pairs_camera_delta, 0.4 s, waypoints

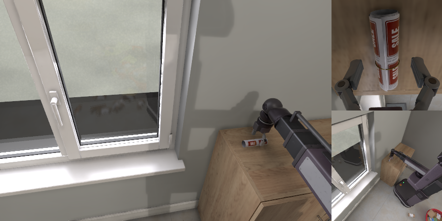R 438 137 1004, -6 78 62, 20 62 -76, 61. Camera 960, 5 -79 -61

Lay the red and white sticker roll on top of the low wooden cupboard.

position x=+3 y=-38 z=-29
